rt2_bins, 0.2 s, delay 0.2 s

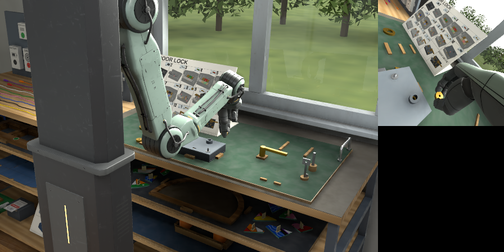R 610 -2 85, 2 0 -100, 88 47 1, 15, tips 20 37 148, 31 71 150, 8 72 150, -14 52 67. Base. Camera -799 -758 735, 78 51 -37, 55 -83 1

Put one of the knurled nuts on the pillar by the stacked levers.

0 112 128 129 127 128 155 254 128 128 128 128 128 128 128 128 128 128 128 128 128 128 128
